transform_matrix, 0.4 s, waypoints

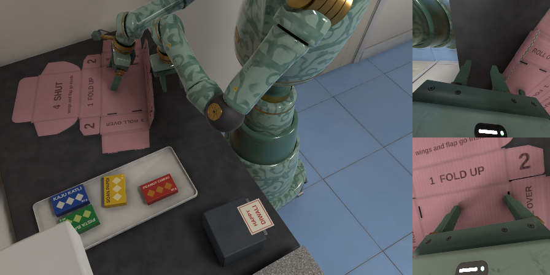R 547 -51 18, 42 5 -90, 12 -99 0, 101. L 346 62 67, 1 -2 -100, 98 21 0, 44. Base. Camera 319 861 880, -6 -59 -81, -100 9 0
right matrix: 0.898 0.118 0.423 0.547 0.107 -0.993 0.051 -0.051 0.426 -0.001 -0.905 0.018; gripper: 0.101
left matrix: -0.210 0.978 0.007 0.346 0.977 0.210 -0.016 0.062 -0.017 0.003 -1.000 0.067; gripper: 0.044
base: 0.000 0.000 0.000

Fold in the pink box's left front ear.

right matrix: 0.904 0.123 0.409 0.546 0.111 -0.992 0.052 -0.054 0.412 -0.002 -0.911 0.006; gripper: 0.102
left matrix: -0.093 0.996 0.005 0.386 0.996 0.093 -0.016 0.133 -0.017 0.004 -1.000 0.053
